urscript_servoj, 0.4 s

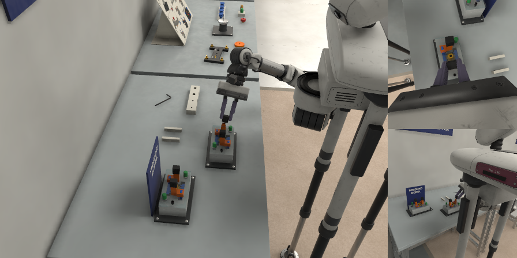R joints 102 70 -70 137 -64 91 -61, 517 -76 132, 12 60 -79, 98 8 20, 21. Torso joints 624. Base. Camera 420 970 952, 16 -75 -64, -98 -20 0
servoj([1.7881, 1.2140, -1.2265, 2.3863, -1.1092, 1.5877, -1.0567])
rq_move(205)
set_torso([0.624])
set_base([0.000, 0.000, 0.0000])

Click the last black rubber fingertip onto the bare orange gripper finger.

servoj([1.8278, 1.1577, -1.2484, 2.3826, -1.1069, 1.5828, -1.1047])
rq_move(255)
set_base([0.000, 0.000, -0.0001])
